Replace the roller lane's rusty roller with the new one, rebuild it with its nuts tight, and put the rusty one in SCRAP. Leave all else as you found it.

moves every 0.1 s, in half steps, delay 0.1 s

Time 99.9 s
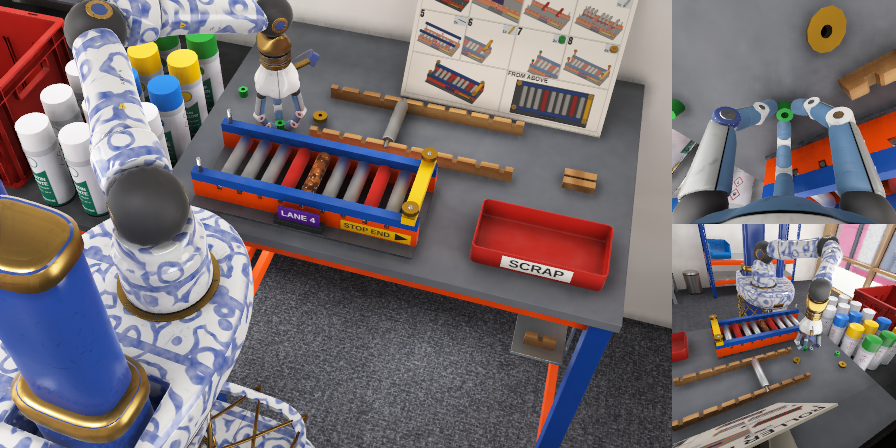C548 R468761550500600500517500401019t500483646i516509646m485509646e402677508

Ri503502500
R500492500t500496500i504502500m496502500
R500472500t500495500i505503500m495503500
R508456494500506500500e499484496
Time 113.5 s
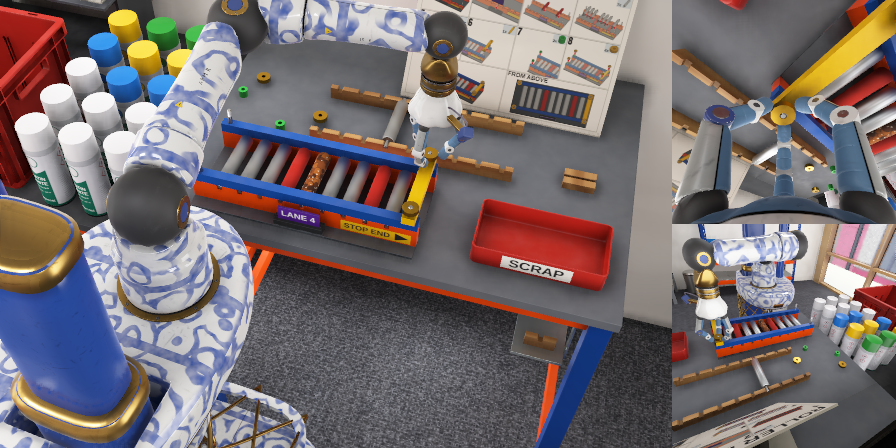C548 R540741505500600500400500502029t500477647i520511647m481511647e458675509

Rt500504498i494496497m506496497
Rt500508497i490494495m511494495
Rt500510496i488493494m513493494
R500498500500496500500m512493494
R500498500500458500500e502496499
R500498500500414500500
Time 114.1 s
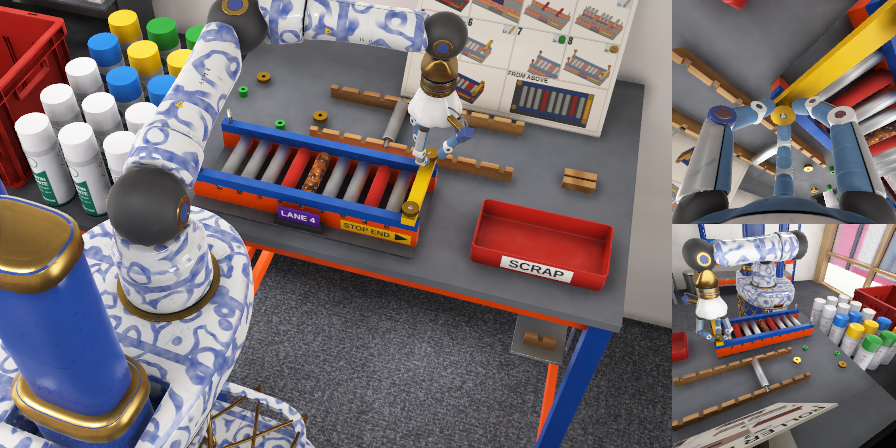C548 R540741505500600500400500501024t500480646i517509646m483510646e458675509

R500498500503390501500e501482494
R500498500503386501500
R500498500500382500500e500480493
R500498500500382500500
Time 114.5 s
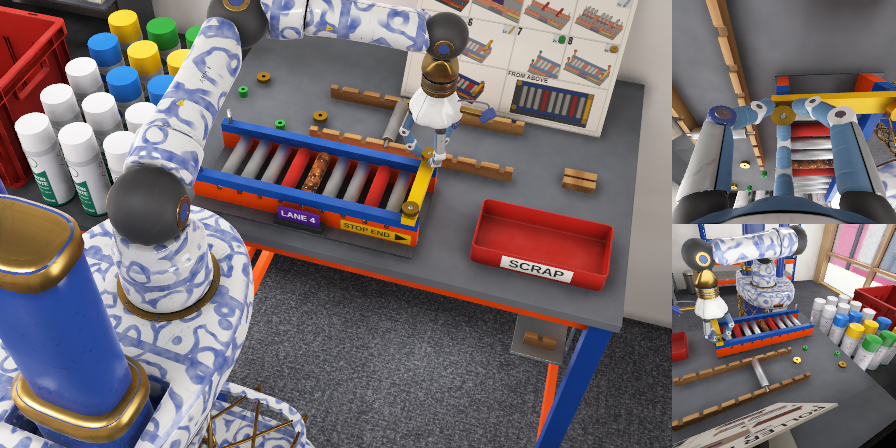C548 R540741505500600500424500435024t500480646i517509646m483510646e459671507

R498498501502386499500e500480493
R497498499503386501500
R497498499500386500500
R497498499500384500500e502478489
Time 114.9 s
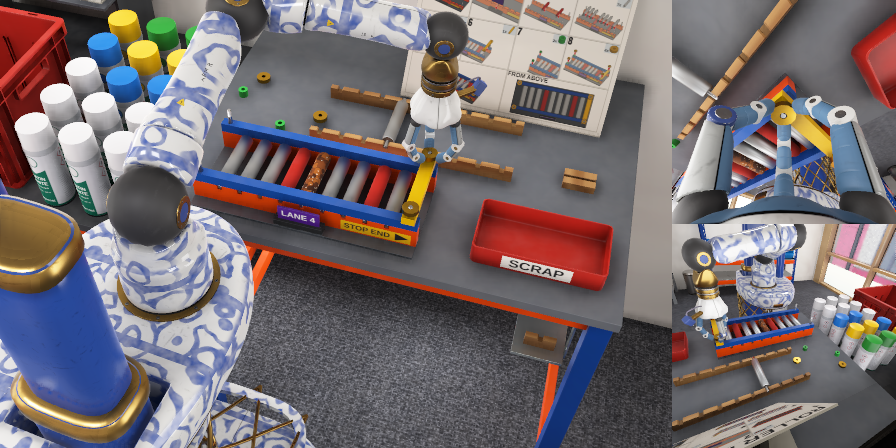C548 R540741505500600500510500401024t500480646i517509646m483510646e459667506

R497498499500386500500
R497498499501386502500
R497498499501386502500e505474487
R499498498501384502500
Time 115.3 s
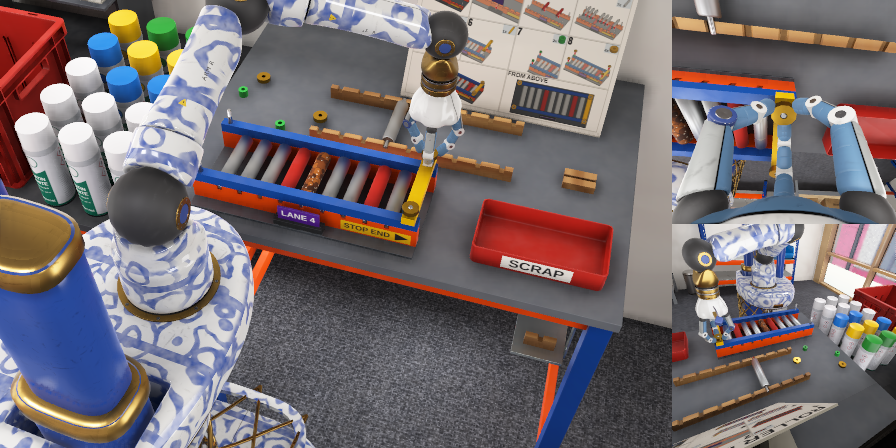C548 R540741506500600500581500442023t500480646i517509646m483510646e460661503

R499498498500384500500e506476484
R498498497502384499500
R498498497503384501500e507476481
R499498498501386502500
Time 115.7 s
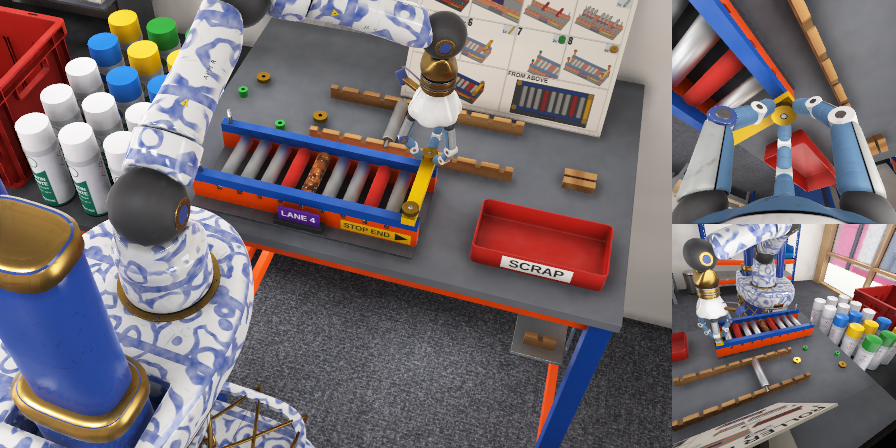C548 R540741506500600500597499523023t500480646i517510646m483510646e461656499

R499498498500384500500i488494495
R499498498500386500500
R499498498500384500500e510478479
R499498498500386500500
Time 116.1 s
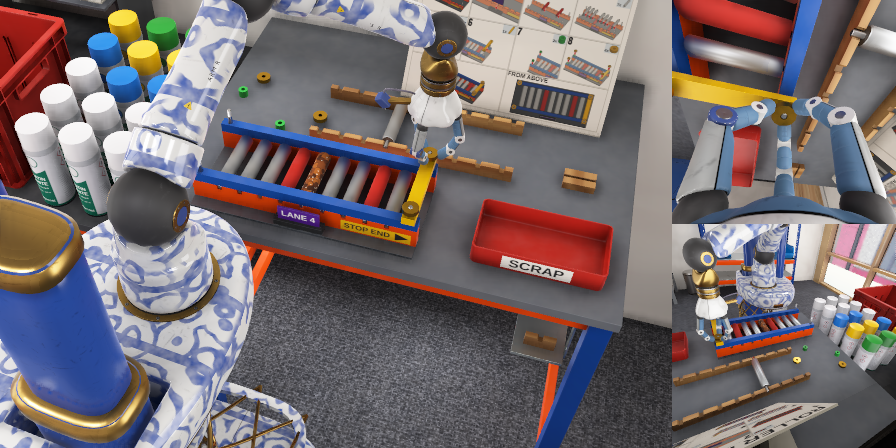C548 R540741505500600500547500588023t500481646i517510646m483510646e464650494

R499498498500384500500
R502500499501384502500e515480475
R500498500501386502500
R500498500500384500500
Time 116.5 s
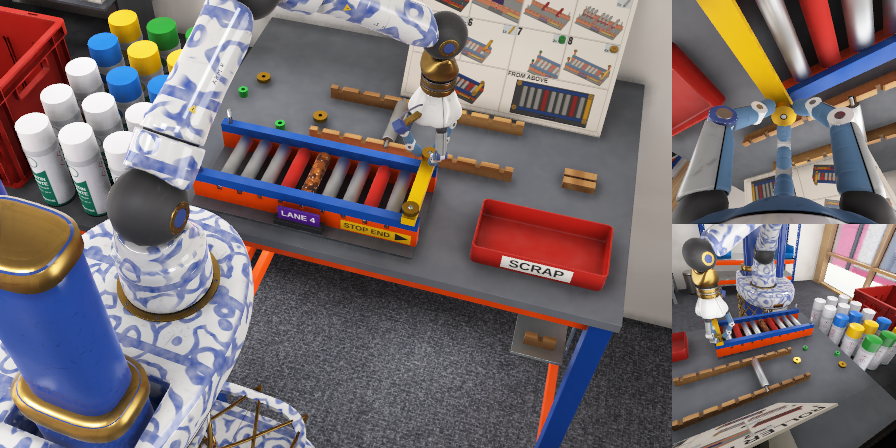C548 R540741505500600500465500594023t500480646i516510646m482510646e467646490

R500500500502386499500e512484475
R500498500502386499500
R500498500500384500500
R500500500501386502500
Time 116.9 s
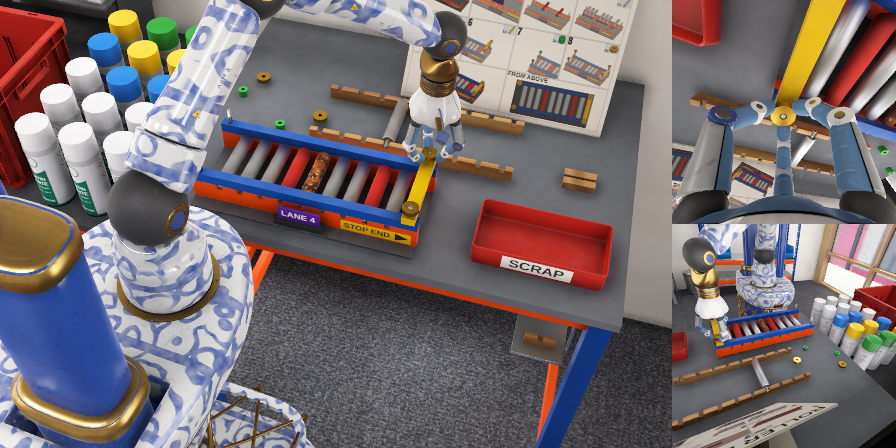C548 R540740505500600500407500536023t500480646i516510646m482510646e470642484

R498500501501402502500e529482454
R497500499501418502500e538478435
R497502499500428500500e553482414
R498498501502448499500e548490421
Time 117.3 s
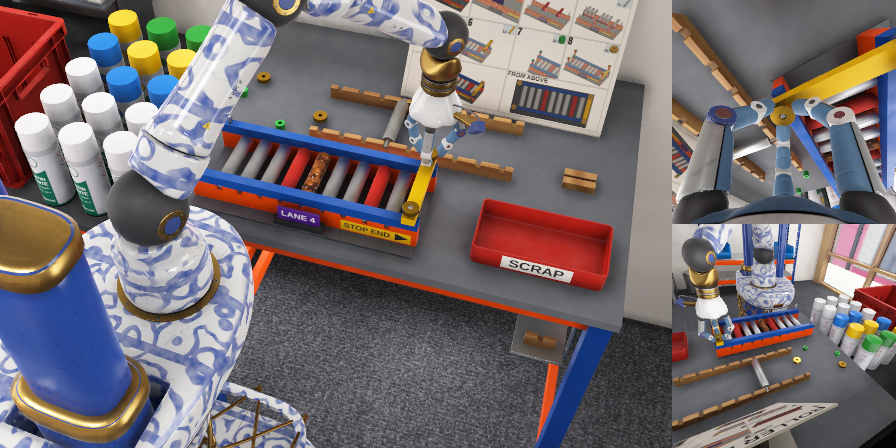C548 R540741505500600499405499468023t500480646i516509646m482509646e476639474

R498498501503476501500
R498498501
hold
Ri491495495m512495495
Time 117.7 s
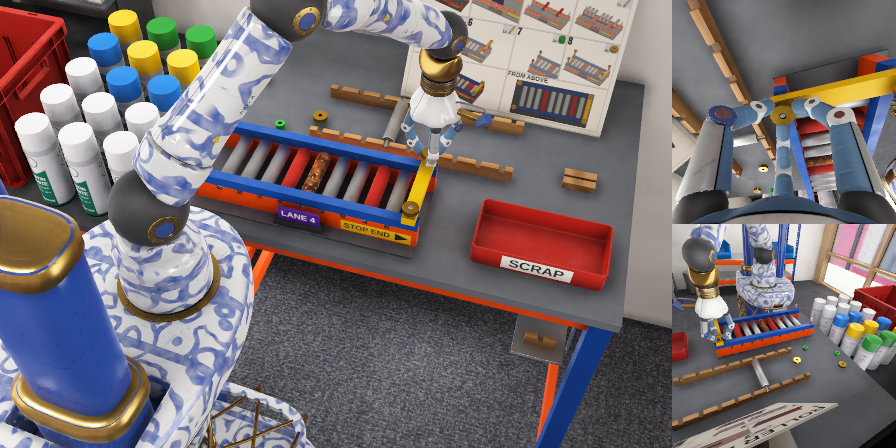C548 R540740505500600500412500452023t500479646i516509646m482509646e482637464

R498500501500506500500t500504498i495498498m506498498
R500500500500514500500t500499500i499500500m500499500e502500496
R500498500500528500500i500501500m499500500e504500492
R500498500500544500500t500498500i501501500m498500500
